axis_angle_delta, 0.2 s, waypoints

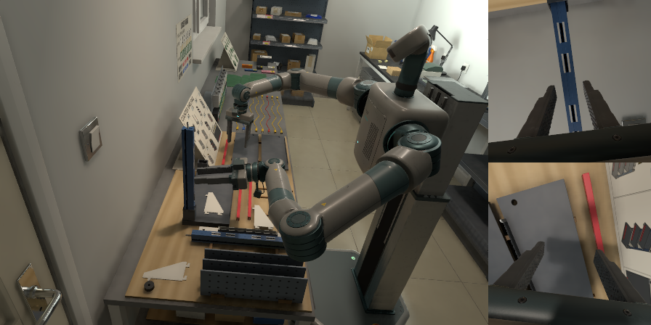R 596 -386 90, 0 0 -100, 91 -41 0, 84. L 716 129 227, 98 -3 -18, 2 100 -1, 46. Base. Camera 587 1045 861, -2 -85 -53, -100 -2 7

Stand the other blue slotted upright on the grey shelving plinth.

right position: 0.0 0.0 0.0; rotation: -0.95 -0.15 -0.27 0.3
left position: -3.5 0.2 0.8; rotation: 0.85 0.52 0.05 0.3
base: -0.1 0.0 0.0
